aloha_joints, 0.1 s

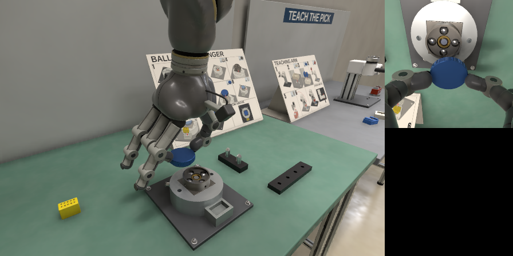R joints 11 26 10 126 -18 24 -86, 523 -10 102, 15 0 -99, 0 100 0, 45, tips 0 -35 159, 30 105 171, 0 33 161, -30 105 171. Torso joints 783. Base. Camera 213 205 337, 71 -56 -43, -62 -79 1
[0.187, 0.445, 0.181, 2.206, -0.315, 0.410, -1.508, 0.30, 0.000, -0.035, 0.159, 0.030, 0.105, 0.171, 0.000, 0.033, 0.161, -0.030, 0.105, 0.171, 0.783, 0.000, 0.000, 0.000]

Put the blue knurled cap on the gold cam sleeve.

[0.208, 0.418, 0.180, 2.287, -0.309, 0.359, -1.502, 0.20, 0.000, -0.024, 0.155, 0.030, 0.103, 0.172, 0.000, 0.013, 0.153, -0.030, 0.103, 0.172, 0.783, 0.000, 0.000, 0.000]
